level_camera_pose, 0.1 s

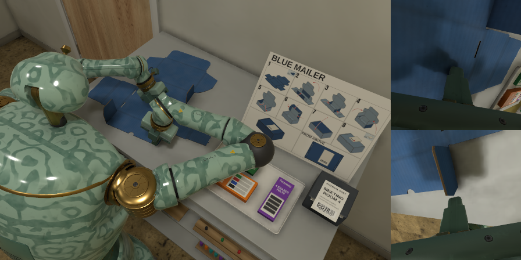R -122 872 613, -22 97 11, 87 25 -43, 0. L -97 903 781, 48 84 -24, 75 -54 -38, 0. Base. Camera 1701, 2 80 61, 100 -2 0
R470718403478597511587525457000 L476726445548584476575446462000 B500500500

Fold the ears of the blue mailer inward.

L476726445548584476575446463000
